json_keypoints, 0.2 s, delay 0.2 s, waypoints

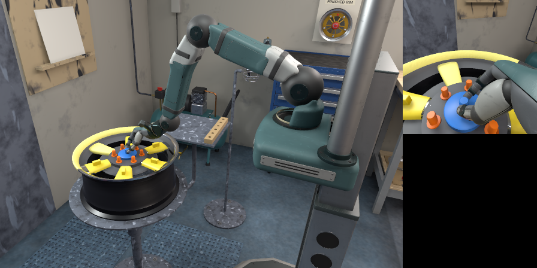R 684 17 69, 43 48 -77, 74 -67 0, 5, tips 15 32 124, 16 59 125, 7 45 64. Base. Camera 1 873 698, 34 -82 -46, -92 -40 2
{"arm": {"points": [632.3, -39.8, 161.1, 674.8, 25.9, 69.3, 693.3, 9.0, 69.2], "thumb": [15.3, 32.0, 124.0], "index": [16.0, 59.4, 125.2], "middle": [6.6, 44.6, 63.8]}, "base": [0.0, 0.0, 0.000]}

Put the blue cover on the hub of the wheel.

{"arm": {"points": [631.9, -39.7, 161.2, 675.0, 25.6, 69.3, 692.9, 9.2, 69.3], "thumb": [15.8, 30.9, 123.9], "index": [16.0, 59.9, 125.2], "middle": [6.6, 44.6, 63.7]}, "base": [0.0, 0.0, -0.001]}
